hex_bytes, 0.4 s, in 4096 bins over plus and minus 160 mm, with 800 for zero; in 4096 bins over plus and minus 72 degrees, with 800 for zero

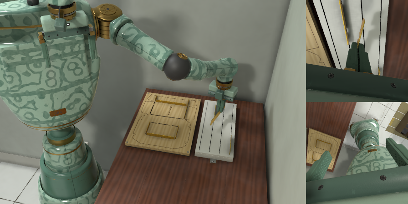R -226 448 810, 0 100 0, -93 0 -37, 110. L 293 892 1159, 1 100 1, 84 -1 -55, 1. Base. Camera 961, 0 59 80, 100 0 0

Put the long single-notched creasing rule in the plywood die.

8008008008008008000005B73C77F47F97FDB8FFFF800800800
